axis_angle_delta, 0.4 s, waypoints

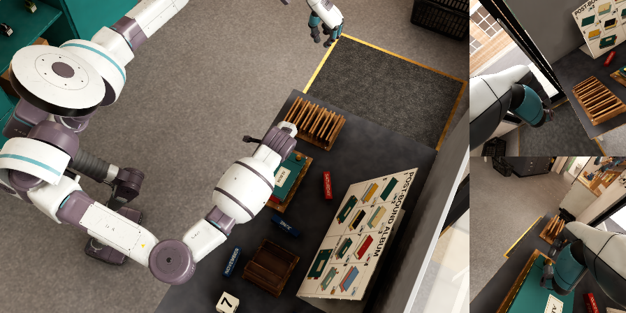R 762 163 911, 0 -1 -100, 17 98 -1, 10, tips 24 37 134, 26 79 136, 9 56 86. L 819 476 1123, -1 -1 -100, -97 26 0, 2, tips 21 -41 153, 24 -74 155, 9 -54 92. Base. Camera 845 -683 2372, -14 47 -87, 97 25 -1

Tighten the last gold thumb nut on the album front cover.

right position: -0.2 0.3 0.0; rotation: 0.01 0.02 1.00 29.4; gripper: 0.9; thumb: 0.0 0.1 0.0; index: 0.0 0.0 -0.1; middle: 0.0 -0.1 0.6
left position: 0.0 0.0 0.0; gripper: 0.2; thumb: 0.0 0.1 0.1; index: 0.0 0.0 0.0; middle: 0.0 0.0 0.0
base: 0.0 0.0 0.0
